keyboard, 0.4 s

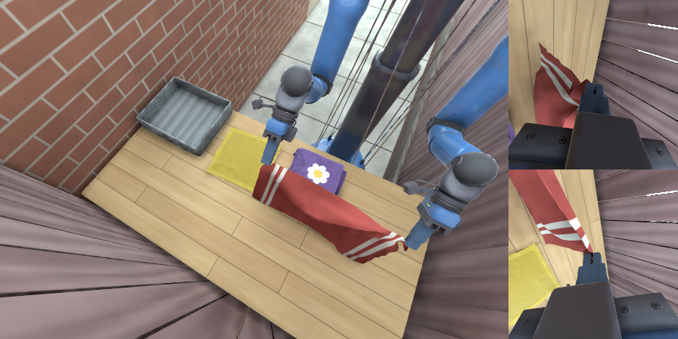R 19 608 308, -33 74 -59, -37 -67 -64, 2. L 389 645 81, -35 72 -60, -36 -70 -62, 2. Base. Camera 977, -3 91 41, 100 3 0

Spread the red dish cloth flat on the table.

R> a7 f19 s12 i2 l1 z3 L> a8 f11 s16 i2 l1 z2
